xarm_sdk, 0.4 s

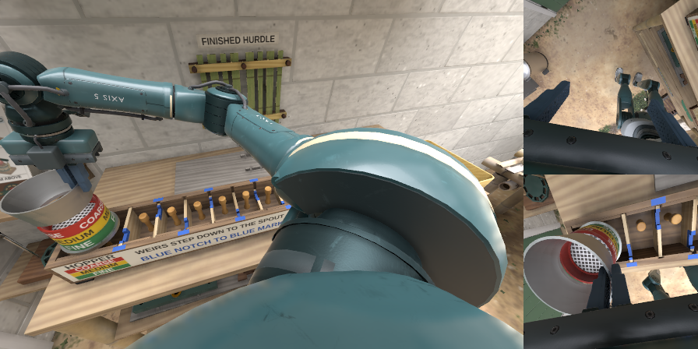R 547 -117 261, 11 12 -99, -67 -73 -16, 5. L 347 316 466, 0 0 -100, 0 -100 0, 110. Base. Head -59 42. Camera 72 -72 546, 38 -64 -67, -86 -51 0
right.set_servo_cartesian([547.0, -117.2, 260.8, -170.6, 0.1, -42.5])
right.set_gripper_position(39)
left.set_servo_cartesian([347.2, 315.7, 466.2, -179.8, -0.2, 0.1])
left.set_gripper_position(850)
base.move(0.0, 0.0, 0.0)
head.move(-59.1, 42.0)

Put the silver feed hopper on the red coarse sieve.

right.set_servo_cartesian([546.0, -117.5, 248.1, -169.5, 0.3, -42.5])
right.set_gripper_position(0)
left.set_servo_cartesian([347.1, 315.7, 466.2, -179.8, -0.2, 0.1])
